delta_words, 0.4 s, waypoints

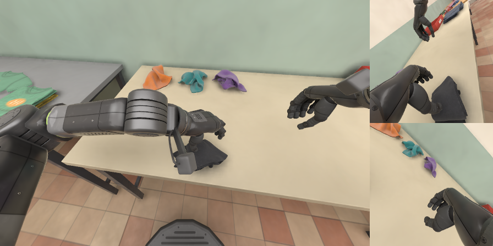R 324 261 240, 0 100 0, 1 0 100, 25, tips 15 27 124, 21 67 125, 4 67 125, -13 68 121, -28 69 110. L 69 321 205, 19 98 10, -87 21 -45, 70, tips 14 -4 124, 21 -89 126, 4 -89 125, -13 -90 121, -28 -91 108. Base. Head 0 34. Camera 398, 0 75 66, 100 0 0

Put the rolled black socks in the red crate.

R right 0t500499501i500501500m500500500l500500500 L right 16 down 10 away 5 tipnear 6 ccw 1 tipleft 12 close 1t500500500i500500500m500500500l501500500 B500500500 E500500
